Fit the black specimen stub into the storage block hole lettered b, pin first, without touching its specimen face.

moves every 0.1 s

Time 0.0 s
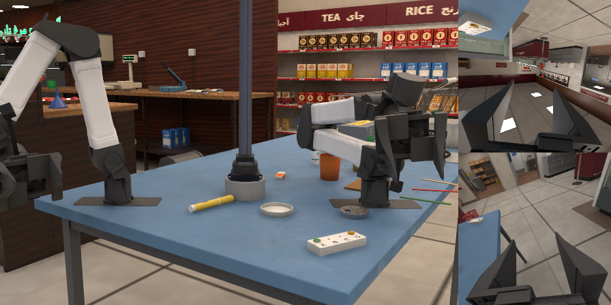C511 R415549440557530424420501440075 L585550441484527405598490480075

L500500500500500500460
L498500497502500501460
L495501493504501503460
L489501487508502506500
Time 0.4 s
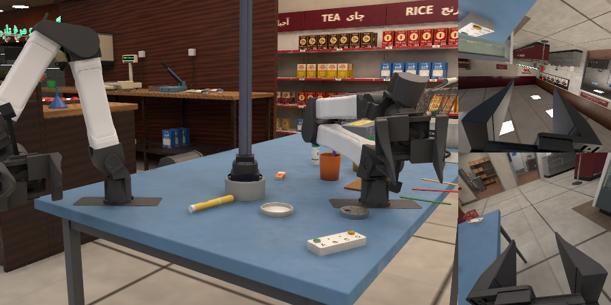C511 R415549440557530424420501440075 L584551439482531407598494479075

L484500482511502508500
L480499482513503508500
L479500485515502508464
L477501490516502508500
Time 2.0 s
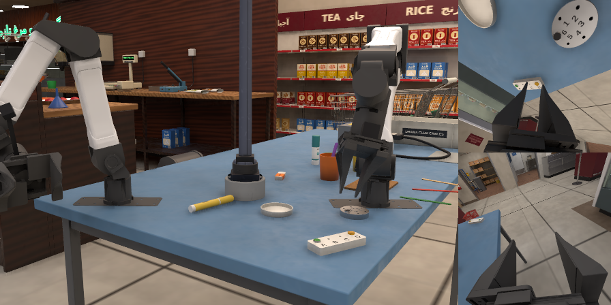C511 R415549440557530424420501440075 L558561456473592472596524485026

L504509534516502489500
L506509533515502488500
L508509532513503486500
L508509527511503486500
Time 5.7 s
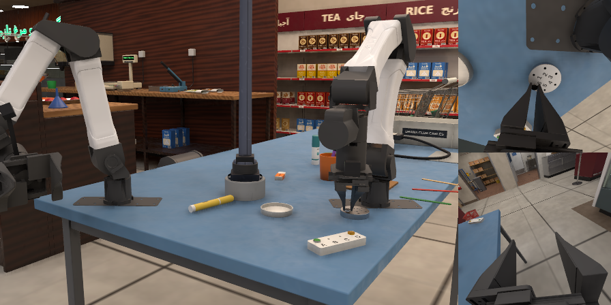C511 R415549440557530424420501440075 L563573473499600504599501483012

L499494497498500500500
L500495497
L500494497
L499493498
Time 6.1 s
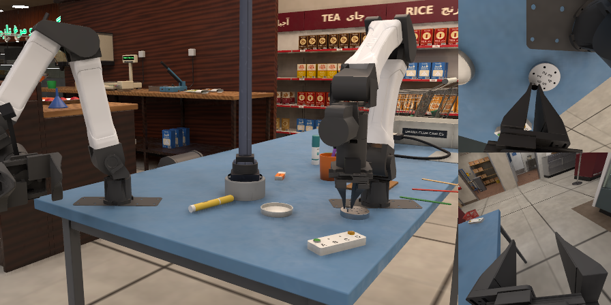C511 R415549440557530424420501440075 L563572473499600504599501483012

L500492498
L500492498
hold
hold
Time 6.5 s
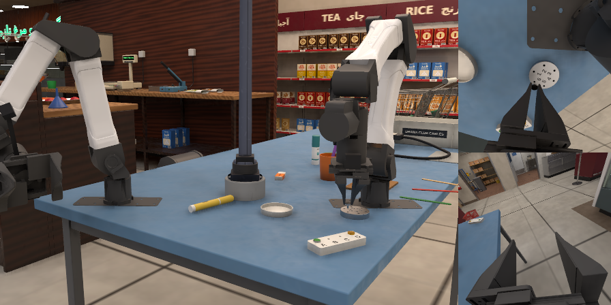C511 R415549440557530424420501440075 L563570473499600504599501483012

hold
L497492491499500500508
L493487482
L488484470499499500500
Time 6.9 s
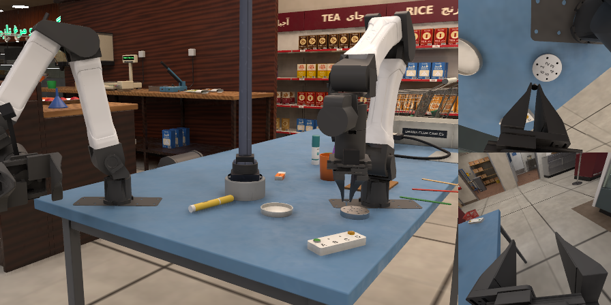C511 R415549440557530424420501440075 L561567469499600503599502483012

L484484461
L481487455
L480492453
L479497452501499499500
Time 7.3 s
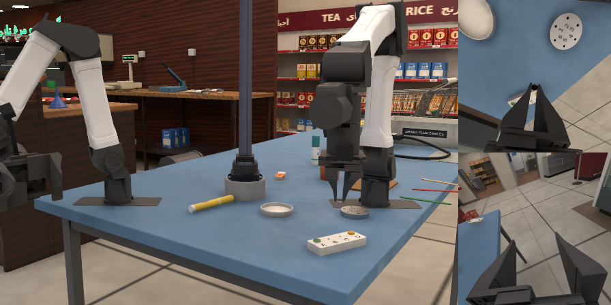C511 R415549440557530424420501440075 L553563451498600502599502485012

L478501453
L482506460
L486509468500500500500
L491510477
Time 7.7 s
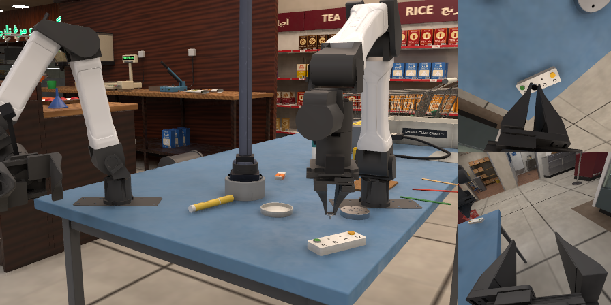C511 R415549440557530424420501440075 L546565437499600503599502486012

L495509484501500500500
L497507491
hold
L499501496
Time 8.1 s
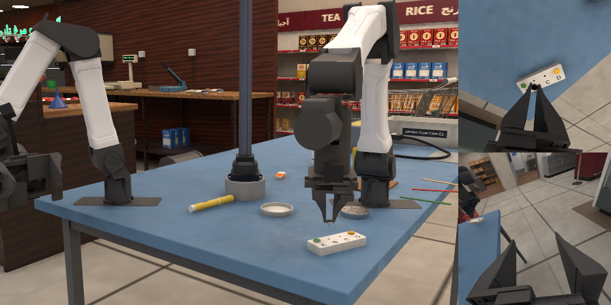C511 R415549440557530424420501440075 L545567435499600504599502486012

hold
L499502497
L501507498500500500500
L502513499500500499500
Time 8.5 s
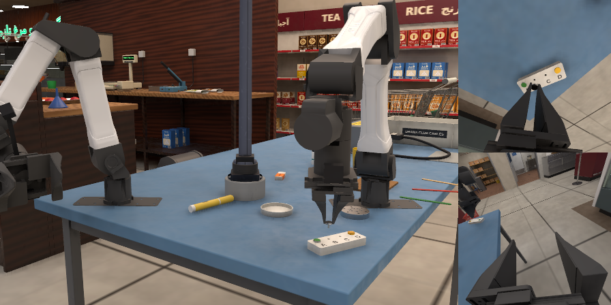C511 R415549440557530424420501440075 L545568434499600503599502486012

L502515500500500499500
L502513501
L502509500
L502508500
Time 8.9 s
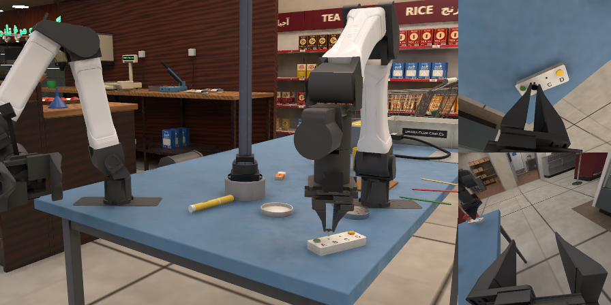C511 R415549440557530424420501440075 L545571434499600503599502486012

hold
hold
hold
L501505500
L501505499
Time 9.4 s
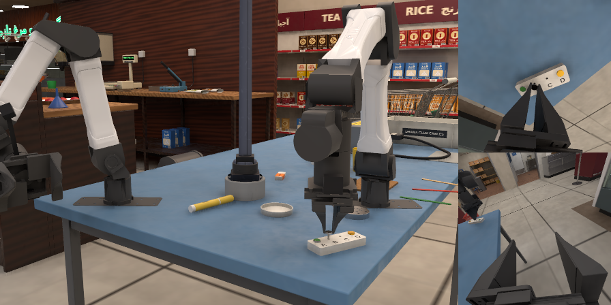C511 R415549440557530424420501440075 L545572434499600503599501486012

hold
L501504500
hold
L501505500
L501505501501500499500
L502506501
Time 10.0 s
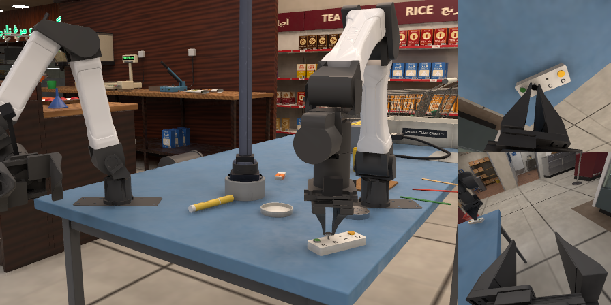C511 R415549440557530424420501440075 L545572434499600503599501486012

L502507501502500498500
L502507502
L502506501
L501504501501500499500
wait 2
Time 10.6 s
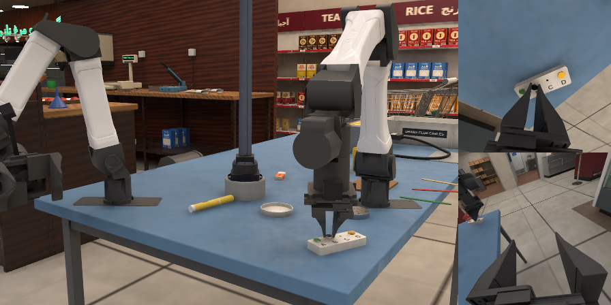C511 R415549440557530424420501440075 L545573434500600504599501486012

L500502500500500501500
L499501501499500502500
L499502501
L500501500498500501500
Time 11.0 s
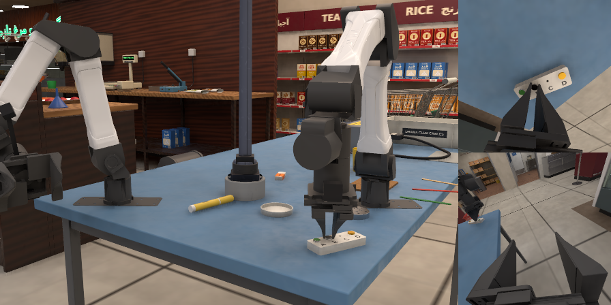C511 R415549440557530424420501440075 L545574434499600504599502486012

hold
hold
hold
L499500499500500500510
L499500499500500500509
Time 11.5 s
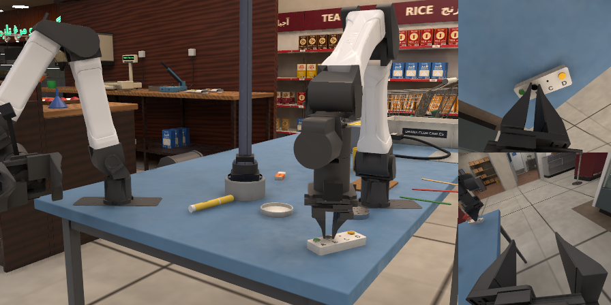C511 R415549440557530424420501440075 L545574434499600503599502486016

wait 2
L499499498499500500500
L499496497
L500493496498500500500
L499490496
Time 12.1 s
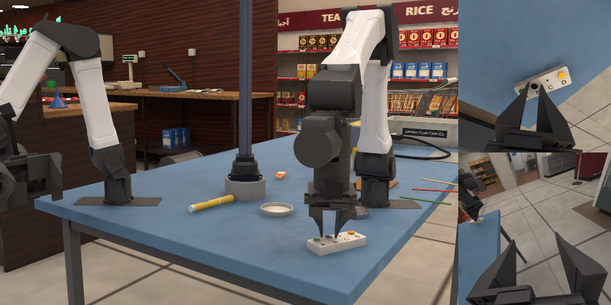C511 R415549440557530424420501440075 L545573434499600503599501486021

L500488497497500501500
L501484499493499505500
L502479502489499508500
L504476505485498510500
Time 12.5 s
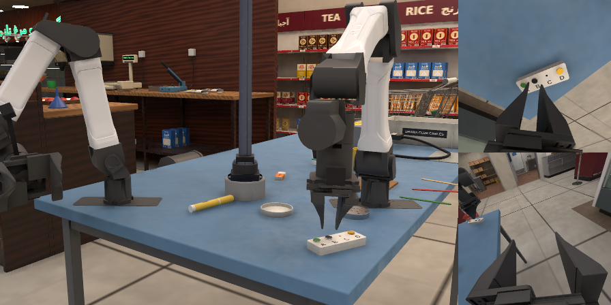C511 R415549440557530424420501440075 L545568434494600495599505486021

L504476506484498511500
L506478507483498512500
L506480507483499512500
L506482507484499511500
